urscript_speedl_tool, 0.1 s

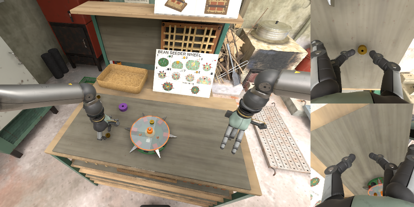R 358 590 342, 0 100 -1, -43 -1 -90, 34, tips 0 -27 145, 23 102 129, 0 25 147, -23 101 131. L -271 687 390, -1 100 0, -23 0 -97, 35, tips 0 27 144, 23 -96 135, 0 -25 146, -23 -103 129. Base. Head 0 48. Camera 731, 0 75 67, 100 0 0

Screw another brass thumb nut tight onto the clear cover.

speedl(in_tool([0.000, 0.000, 0.000, 0.00, 0.00, 0.00]), a=5) # right
rq_move(187) # right
set_thumb([0.000, 0.000, 0.000]) # right
set_index([0.000, 0.000, 0.000]) # right
set_middle([0.000, 0.000, 0.000]) # right
set_ring([0.000, 0.000, 0.000]) # right
speedl(in_tool([0.007, 0.005, 0.040, 0.00, 0.00, 0.00]), a=5) # left
rq_move(189) # left
set_thumb([0.000, 0.000, 0.000]) # left
set_index([0.000, 0.000, 0.000]) # left
set_middle([0.000, 0.000, 0.000]) # left
set_ring([0.000, 0.000, 0.000]) # left
set_base([0.000, 0.000, 0.00])
set_head([0.00, 0.00])
